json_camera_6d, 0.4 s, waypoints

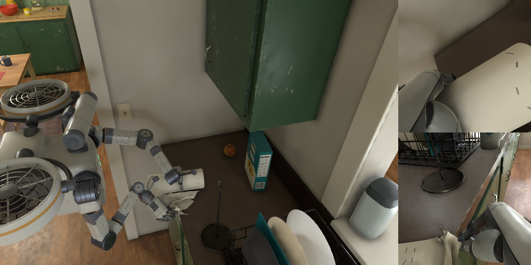R -125 399 1437, 61 42 67, 40 56 -72, 0, tips 12 48 124, 22 48 125, 3 52 126, -13 47 121, -28 49 109. L -99 262 1551, 14 68 72, 16 70 -69, 89, tips 15 6 124, 21 -103 125, 4 -94 127, -13 -95 123, -28 -102 103. Camera 2107, 1 -80 -60
{"right": {"position": [-0.125, 0.399, 1.437], "rotation": [0.679, -0.713, -0.174, 0.404, 0.561, -0.723], "gripper": 0.000, "thumb": [0.012, 0.048, 0.124], "index": [0.022, 0.048, 0.125], "middle": [0.003, 0.052, 0.126], "ring": [-0.013, 0.047, 0.121], "little": [-0.028, 0.049, 0.109]}, "left": {"position": [-0.099, 0.262, 1.551], "rotation": [0.977, -0.214, 0.009, 0.160, 0.702, -0.694], "gripper": 0.089, "thumb": [0.015, 0.006, 0.124], "index": [0.021, -0.103, 0.125], "middle": [0.004, -0.094, 0.127], "ring": [-0.013, -0.095, 0.123], "little": [-0.028, -0.102, 0.103]}}

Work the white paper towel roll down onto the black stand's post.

{"right": {"position": [-0.139, 0.407, 1.430], "rotation": [0.569, -0.820, -0.064, 0.532, 0.426, -0.732], "gripper": 0.031, "thumb": [0.015, 0.017, 0.126], "index": [0.022, 0.075, 0.127], "middle": [0.002, 0.079, 0.126], "ring": [-0.014, 0.080, 0.123], "little": [-0.029, 0.080, 0.110]}, "left": {"position": [-0.098, 0.261, 1.551], "rotation": [0.977, -0.215, 0.007, 0.160, 0.703, -0.693], "gripper": 0.074, "thumb": [0.011, -0.015, 0.125], "index": [0.021, -0.089, 0.128], "middle": [0.005, -0.082, 0.126], "ring": [-0.013, -0.091, 0.122], "little": [-0.028, -0.101, 0.104]}}
